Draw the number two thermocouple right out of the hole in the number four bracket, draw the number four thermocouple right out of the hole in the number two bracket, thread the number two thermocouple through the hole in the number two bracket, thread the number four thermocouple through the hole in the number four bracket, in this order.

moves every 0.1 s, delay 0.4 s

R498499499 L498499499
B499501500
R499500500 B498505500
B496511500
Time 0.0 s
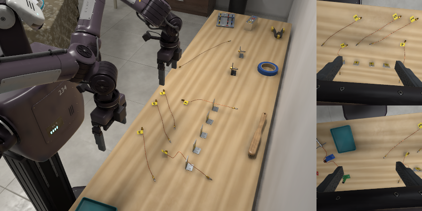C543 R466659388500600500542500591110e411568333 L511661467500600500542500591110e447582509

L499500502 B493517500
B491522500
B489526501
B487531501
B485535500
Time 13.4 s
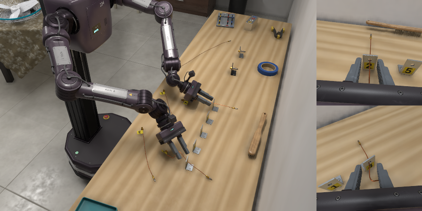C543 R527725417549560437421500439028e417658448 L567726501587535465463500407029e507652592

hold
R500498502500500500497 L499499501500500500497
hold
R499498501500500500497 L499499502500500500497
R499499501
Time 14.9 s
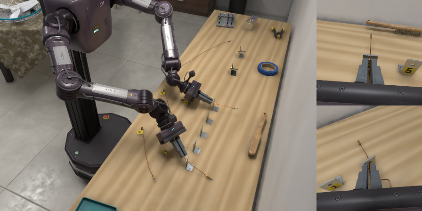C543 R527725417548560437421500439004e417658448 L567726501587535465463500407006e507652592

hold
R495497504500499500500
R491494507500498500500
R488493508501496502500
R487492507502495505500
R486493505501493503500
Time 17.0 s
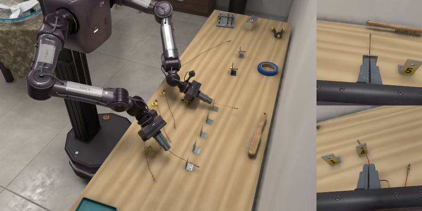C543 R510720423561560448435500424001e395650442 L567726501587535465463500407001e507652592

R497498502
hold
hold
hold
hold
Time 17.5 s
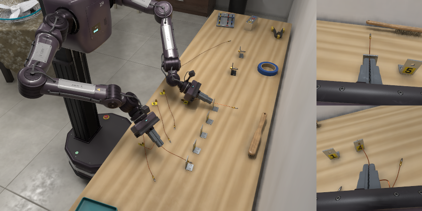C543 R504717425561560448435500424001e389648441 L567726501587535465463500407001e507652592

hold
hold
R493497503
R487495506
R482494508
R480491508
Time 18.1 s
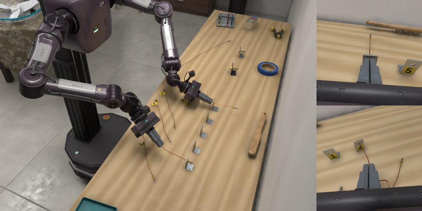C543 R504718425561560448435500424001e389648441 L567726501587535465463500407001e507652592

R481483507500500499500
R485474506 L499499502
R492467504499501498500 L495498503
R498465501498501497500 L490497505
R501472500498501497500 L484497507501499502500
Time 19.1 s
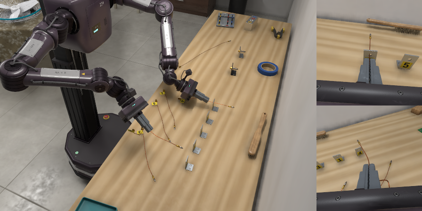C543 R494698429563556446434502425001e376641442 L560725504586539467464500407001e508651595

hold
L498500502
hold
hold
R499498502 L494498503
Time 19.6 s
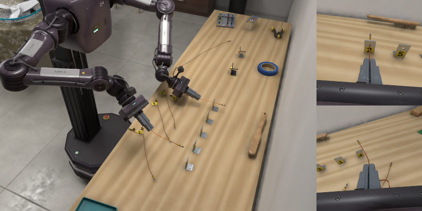C543 R494697429563556446434503425001e376641442 L552725507586540467464500407001e509651599

L487498505
L483499507
L483498508
L489498505
hold
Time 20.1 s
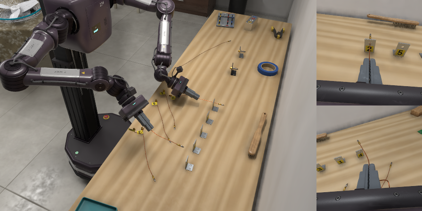C543 R494697429563556446434503425001e376641442 L549725507586540467464500407001e509651599

hold
hold
hold
L492499504
L485499507
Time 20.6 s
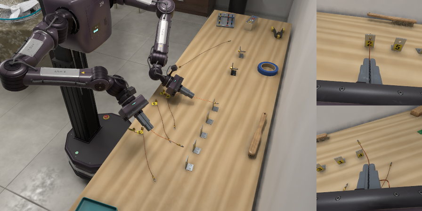C543 R494697429563556446434503425001e376641442 L545724509586540467464500407001e510651601

L480499510
R500499502 L478496512
R502500508 L485485519
R505501517 L496475528500499500500
R510502527e522504497 L506473537
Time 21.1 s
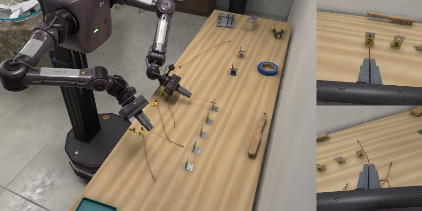C543 R494697429563556446434503425001e376641442 L539724511586540467464500407001e510652602

R513503534e529507497 L513476544500499500500
R515504540 L516481546
R516507544 L517484547500499500500
R517506545 L517486547
R517506544 L517489546500499500500
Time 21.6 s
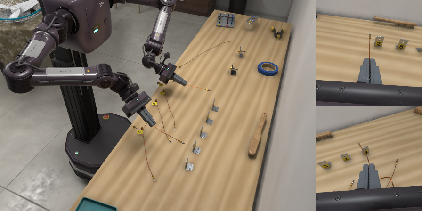C543 R498698439563556446434503425001e384643441 L538713528586540467465500407001e513645620

R514505538 L514492540
R511504531500501500500 L511495534e492474516
R510504527 L510496530e490502537
R512506533e528536523 L512496535e482526558
R515507542499500500500e524549532 L516494546e474528564
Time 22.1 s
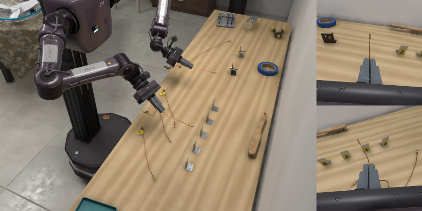C543 R508702463563556446434503425001e407654444 L547707552586540468465499406001e510622635

R517508546e520545534 L516494548e467523557
R517508545e523527530 L514495543e465521548
R517509543500500499500e529512527 L511497533500499499500e470518535
R517510542500500499500 L508498523e479513522
R518511541 L504499512
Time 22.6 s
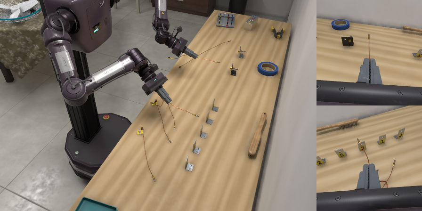C543 R516707483563556446433502425001e420676459 L555704574586540469466500406001e498630663

R519512541500500499500 L501499504
R519512537 L499498500
R519512531
R517509520
R513505509
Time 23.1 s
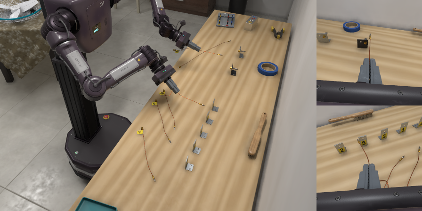C543 R527713506563555445433503426001e437681475 L559704585586540469467500406001e487636675

R507502502
hold
R499499500
hold
hold
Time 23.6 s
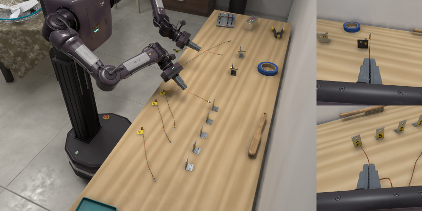C543 R536718516563555445433503426001e447676483 L559703585587540469467500406001e487636675

hold
hold
R498499499 L498499498
hold
hold
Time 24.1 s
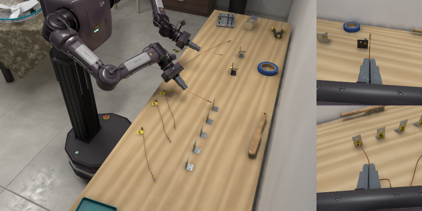C543 R536718516563555445433503426001e447675483 L559703585587540469467500406001e487636675

hold
R501499498
R504498496
R505499496
R505500497
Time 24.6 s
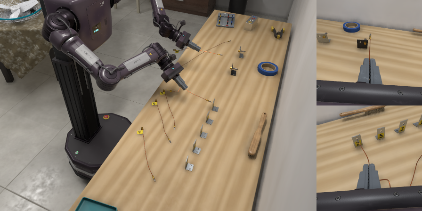C543 R536718516563555445433503426001e447675483 L559703585587540469467500406001e488636675

R506501497
R508501496
R511503495
R515502493
R517501492501500502500
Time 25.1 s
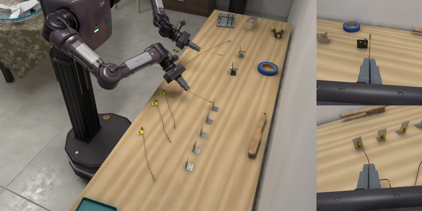C543 R539718514563555445433503426001e449672483 L559703585587540469467500406001e488636675

R519500491502500505500
R524501490502500506500
R528504488502500506500
R529506488
R526508488500499499500
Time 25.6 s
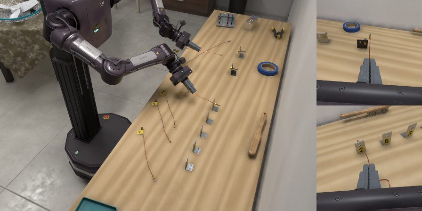C543 R549720510561558446433501426001e454667485 L559703585587540469467500406001e488636675

R521507488499499496500
R514505489499500495500
R506502493
R500500497500499498500
hold
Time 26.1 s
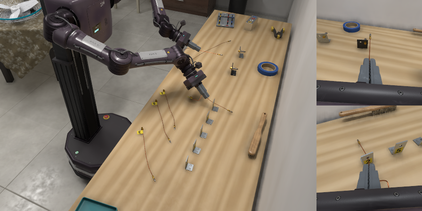C543 R564724504559560446433500426001e460661494 L559703585587540469467500406001e488636675

R498499500
hold
hold
R498499499500500500517
hold
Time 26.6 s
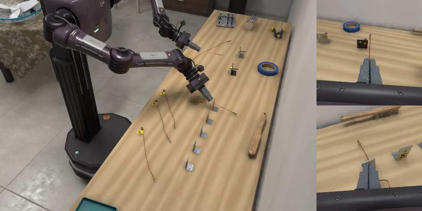C543 R566724502561558446433502426001e460660494 L559703585587540469467500406001e488636675

hold
hold
hold
hold
hold
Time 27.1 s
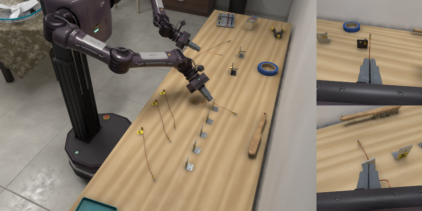C543 R566725502561558446433502426001e460660494 L559703585587540469467500406001e488636675

R497494501
R495487502
R489479500500499500500
R481473496499497500514
R473472487499495499500 L496500494
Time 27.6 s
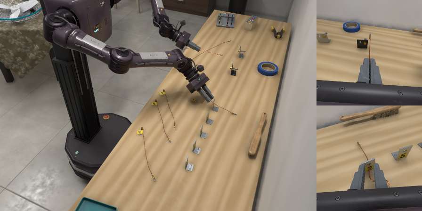C543 R566724502561558446433501426018e460660493 L559703585587540469467500406001e488636675

R466476479499492499525 L493501487e509505491
R463482473499492499500 L489502476e516510485
R463487471499493499516 L484505465e521516476
R463490469499494499500 L482506458e525521469
R463493468499495500507 L480507455e526520462
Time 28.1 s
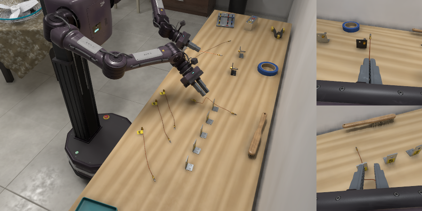C543 R554711498566557451440501420034e452658475 L558704582587539469467500406001e490636673

R463494468499496500500 L479506453
R463495467500496500505 L479506452500500500500
R463496466500496500500 L478506451
R463496466499497499505 L478506452
R463497466499497499500 L478506453
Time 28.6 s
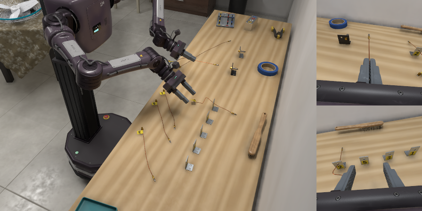C543 R535706481572555457449500414057e431649453 L549707559587540469467500406001e503646655

R464498467500497500505 L479507454
R465498467500497500500 L479507453
R466498467499497500503 L479507454
R468499469499497499500 L480506456
R471499473 L482506459
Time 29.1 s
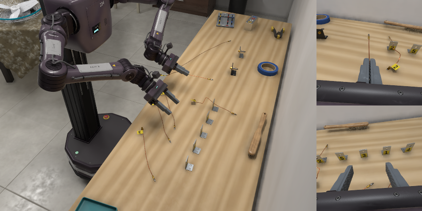C543 R514704462575554462454500411072e402640441 L538711532587540470467500406001e511654627

R477499479500499500500 L486505468
R484499485 L490503479
R491499493499499500500 L495501490
R496499499
R499500501500500500500
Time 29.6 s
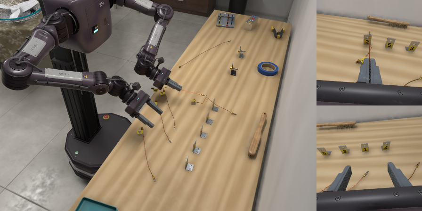C543 R498704446577553465458500409075e376638442 L528715508587540470467500406001e507664605

hold
L499499501
R499499501
hold
L500499502
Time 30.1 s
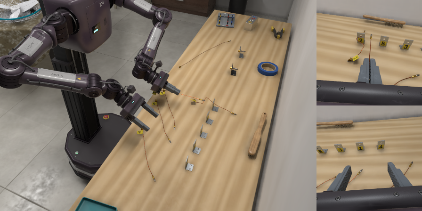C543 R496704444577553465459500409075e373638443 L527716505586540470467500406001e506665602

R500499502
hold
hold
hold
L499499502 B500497500
